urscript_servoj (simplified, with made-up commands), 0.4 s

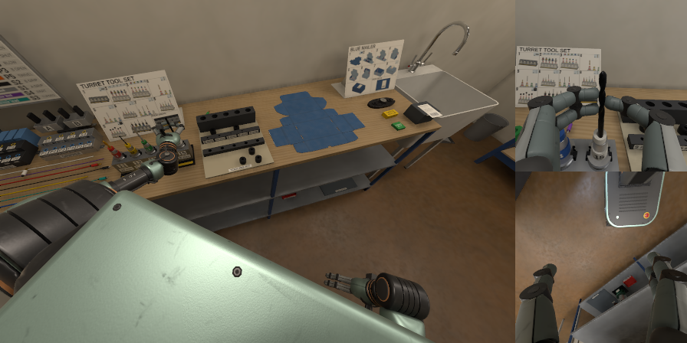R joints -36 10 135 8 -98 -83, 226 -257 47, 1 0 -100, 1 100 0, 126, tips 0 -75 146, 12 74 147, -12 74 147. L joints -25 54 101 -49 -51 -161, 492 626 224, 76 65 -6, 65 -76 -2, 5, tips 0 12 129, 12 -10 130, -12 -10 130. Torso joints 869. Base. Head 24 57. Camera 115 30 738, 50 23 -84, 41 -91 0
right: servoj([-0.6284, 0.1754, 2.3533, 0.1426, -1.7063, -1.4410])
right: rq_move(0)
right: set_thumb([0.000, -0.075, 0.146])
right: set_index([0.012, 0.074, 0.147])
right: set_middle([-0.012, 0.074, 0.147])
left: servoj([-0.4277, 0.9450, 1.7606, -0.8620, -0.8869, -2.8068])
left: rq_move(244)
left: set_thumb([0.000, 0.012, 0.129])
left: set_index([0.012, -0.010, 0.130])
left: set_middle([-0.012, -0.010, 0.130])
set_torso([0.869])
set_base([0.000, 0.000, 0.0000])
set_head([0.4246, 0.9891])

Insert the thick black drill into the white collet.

right: servoj([-0.6276, 0.1734, 2.3532, 0.1409, -1.7073, -1.4424])
left: servoj([-0.4184, 0.9285, 1.7476, -0.8749, -0.8733, -2.8084])
left: rq_move(255)
left: set_thumb([0.000, 0.010, 0.127])
left: set_index([0.012, -0.007, 0.129])
left: set_middle([-0.012, -0.008, 0.130])
set_base([0.000, 0.000, -0.0005])
set_head([0.4231, 0.9891])
